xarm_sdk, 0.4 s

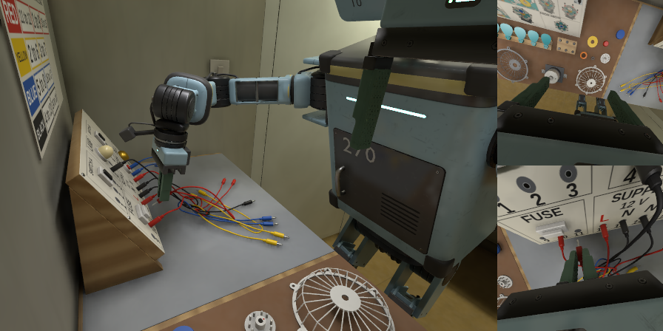R 519 -227 121, 17 1 -99, 3 -100 0, 10. L 398 219 370, 0 0 -100, 0 -100 0, 110. Base. Camera 621 319 441, -47 -79 -41, -87 48 7
right.set_servo_cartesian([518.8, -226.7, 120.5, -179.9, -9.7, 1.4])
right.set_gripper_position(80)
left.set_servo_cartesian([398.0, 219.3, 369.9, 180.0, 0.0, 0.1])
left.set_gripper_position(850)
base.move(0.0, 0.0, 0.0)

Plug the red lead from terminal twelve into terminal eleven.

right.set_servo_cartesian([522.8, -230.1, 101.3, -179.8, -8.3, 0.1])
right.set_gripper_position(1)
left.set_servo_cartesian([398.1, 219.8, 369.3, 179.9, 0.0, 0.1])
